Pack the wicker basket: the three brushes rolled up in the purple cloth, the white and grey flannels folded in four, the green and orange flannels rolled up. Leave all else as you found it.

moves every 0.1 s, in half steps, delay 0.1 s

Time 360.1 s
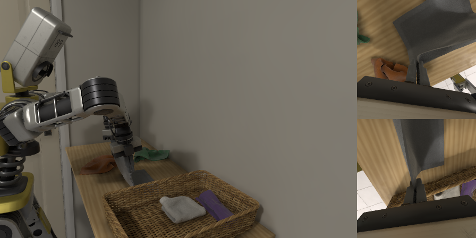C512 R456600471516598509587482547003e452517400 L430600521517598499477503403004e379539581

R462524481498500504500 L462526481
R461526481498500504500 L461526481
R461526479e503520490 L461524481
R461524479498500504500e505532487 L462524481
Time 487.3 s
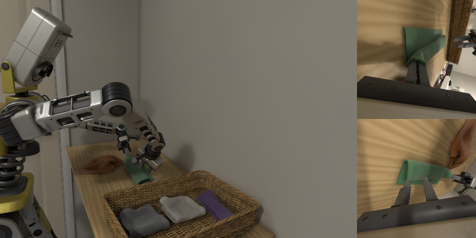C512 R466611503473581552420451535030e456521425 L438623559537559428498423436004e348576585

R491498511491478479500e490482526
R489502512491476479500e488482530
R489502512489476478500e486482533
R489500512489478478500e487484532
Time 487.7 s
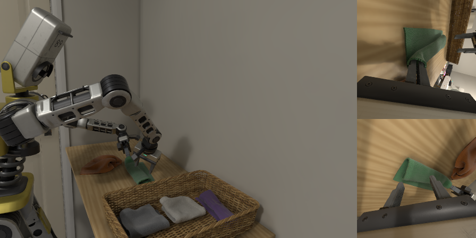C512 R464611505480589542408468523062e453516431 L438623559537559428498423436004e348576585

R489500512492478477500e485482531
R489500512492478477500e483482534
R489502512489478478500e482484536
R489502512489476478500e481486535
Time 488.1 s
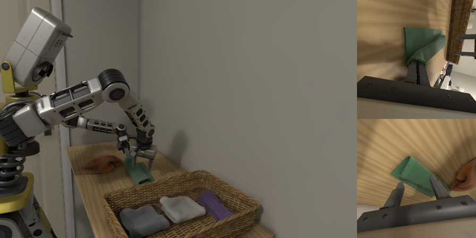C512 R462611507489594532401486508062e450512438 L438623559537559428498423436004e348576585

R489500512491476479500e479484534
R489500512491478479500e479486534
R489502512489478478500e479488534
R489502512489478478500e476488535
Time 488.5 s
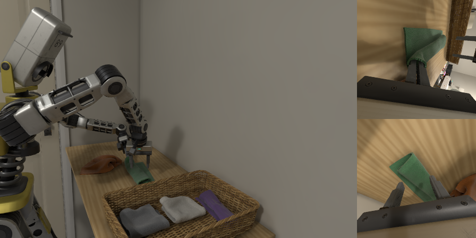C512 R459611510500597524400502491062e445509445 L438623559537559428498423436004e348576585

R489500512492478477500e474486534
R490502510492476477500e473488533
R490502510491476479500e473490533
R489500512489478478500e473492533
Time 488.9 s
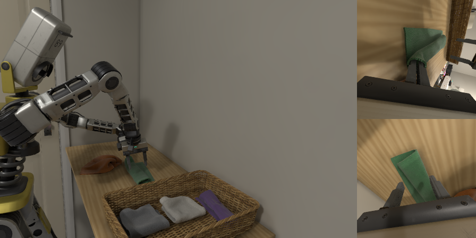C512 R457612513513597518405518473062e440506453 L438624559537559428498423436004e348576585

R489500512489478478500e470492534
R489502512491478479500e468494533
R491502509494482483500e475496525
R495500504e489498512
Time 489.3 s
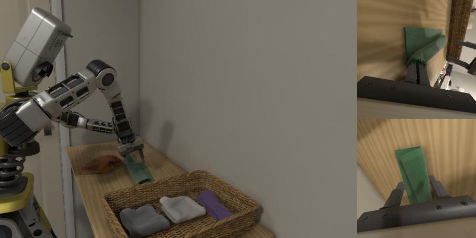C512 R455612515525596515415529456062e433505460 L438624559537559428498423436004e348576585

hold
hold
hold
R506510501495500509516
R515520502490500518500
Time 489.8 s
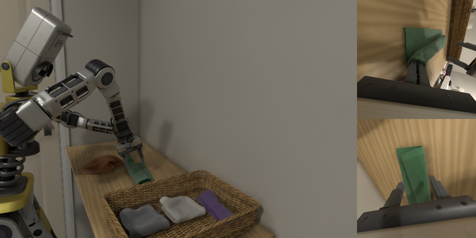C512 R454612516527595515417531454062e432504462 L438623559537559428498423436004e348576585

R519526499488500521500
R518526501489500519500
R515524502489500519500e536562488
R515526502489500519500e535568487
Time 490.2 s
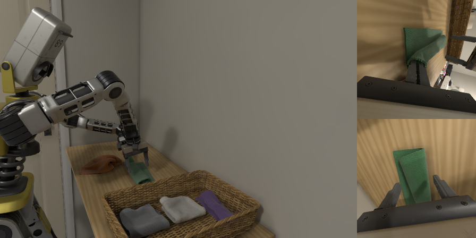C512 R458617516514599507413515452078e442515458 L438623559537559428498423436004e348576585

R510530499492500514500e526562489
R503534499495500509500e517554494
R500536500497500505500e513550498
R500534500497502505493e509544496
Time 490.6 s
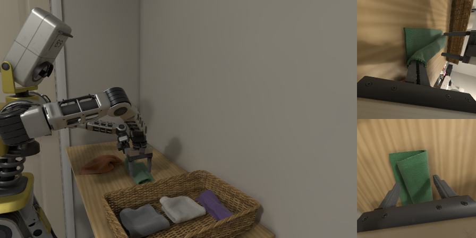C512 R460623516502600501413502452078e447529456 L438624559537559428498423436004e348576585

R498522499e505526496
R495508497500500500492
R492498498
R493498496500500500490
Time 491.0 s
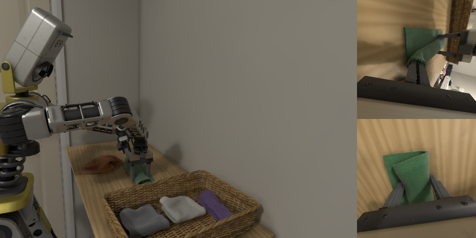C512 R459628515500600499412500452064e449535455 L438624559537559428498423436004e348576585

R493500496500500500490
R493500496500500500494
R493500496
R493500496500500500493
